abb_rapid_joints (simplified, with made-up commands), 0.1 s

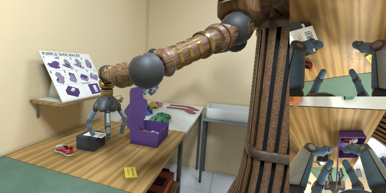R joints 59 88 -99 112 100 -66 -88, 625 -194 271, -2 37 -93, -73 63 26, 46, tips 0 -33 179, 33 0 179, 0 32 179, -32 0 179. L joints 61 69 -99 106 68 -88 81, 628 311 131, -2 0 -100, -82 -57 2, 118, tips 0 69 179, 68 0 179, 0 -69 179, -68 0 179. Torso joints 397. Base. Camera 80 1184 471, 37 -91 -16, -92 -38 3
T_ROB_R: MoveAbsJ [58.9,88.0,-98.8,111.7,99.6,-65.8,-88.0], v10, fine, tool0;
T_ROB_R: g_MoveTo 45.6;
T_ROB_R: Set_thumb [0.0,-32.7,178.8];
T_ROB_R: Set_index [32.7,-0.1,179.0];
T_ROB_R: Set_middle [0.1,32.5,178.9];
T_ROB_R: Set_ring [-32.3,-0.2,178.6];
T_ROB_L: MoveAbsJ [61.1,69.0,-98.7,105.5,68.1,-88.0,81.5], v10, fine, tool0;
T_ROB_L: g_MoveTo 117.6;
T_ROB_L: Set_thumb [0.0,68.5,179.1];
T_ROB_L: Set_index [68.2,-0.3,179.1];
T_ROB_L: Set_middle [0.0,-68.7,179.1];
T_ROB_L: Set_ring [-68.2,-0.4,179.3];
Set_torso [397.1];
Set_base [0.0,0.0,0.0];

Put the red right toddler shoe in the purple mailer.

T_ROB_R: g_MoveTo 45.4;
T_ROB_R: Set_thumb [0.0,-32.8,178.9];
T_ROB_R: Set_index [33.1,-0.1,179.2];
T_ROB_R: Set_middle [0.1,32.5,179.2];
T_ROB_R: Set_ring [-32.6,-0.1,178.8];
T_ROB_L: MoveAbsJ [57.7,69.9,-96.7,97.0,69.1,-86.2,74.7], v400, fine, tool0;
T_ROB_L: g_MoveTo 117.4;
T_ROB_L: Set_thumb [0.0,68.1,179.0];
T_ROB_L: Set_index [67.9,-0.3,178.8];
T_ROB_L: Set_ring [-67.8,-0.4,178.8];
Set_base [-0.2,0.0,0.0];
